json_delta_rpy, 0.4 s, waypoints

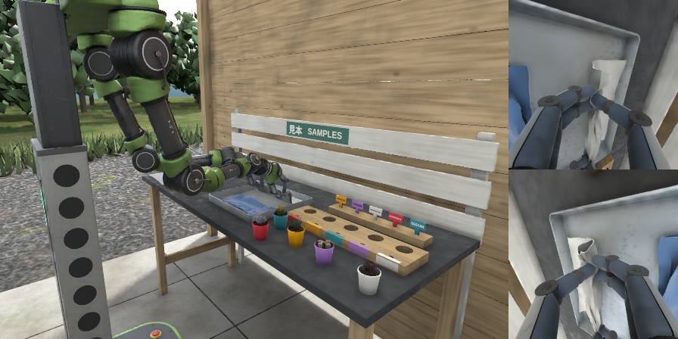R 698 -80 859, 52 0 -86, -86 0 -52, 0, tips 0 -5 141, 12 6 144, -12 7 144. L 697 81 859, 51 0 -86, 86 1 51, 0, tips 0 6 142, 12 -5 144, -12 -5 144. Base. Camera -211 -1118 1320, 57 78 -25, 81 -59 -1

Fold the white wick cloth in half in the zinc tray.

{"right": {"position": {"x": -18.0, "y": 0.4, "z": -14.5}, "rotation": {"roll": -0.2, "pitch": -0.5, "yaw": 0.0}, "thumb": {"thumb_x": 0.0, "thumb_y": 20.7, "thumb_z": -12.6}, "index": {"index_x": 0.0, "index_y": -17.4, "index_z": -9.2}, "middle": {"middle_x": 0.0, "middle_y": -17.8, "middle_z": -9.1}}, "left": {"position": {"x": -17.7, "y": 0.1, "z": -14.0}, "rotation": {"roll": -0.2, "pitch": -0.3, "yaw": 0.0}, "thumb": {"thumb_x": 0.0, "thumb_y": -20.5, "thumb_z": -12.8}, "index": {"index_x": 0.0, "index_y": 16.3, "index_z": -8.3}, "middle": {"middle_x": 0.0, "middle_y": 16.7, "middle_z": -8.9}}, "base": {"forward": 0.0, "left": 0.1, "turn_left": 0.0}}
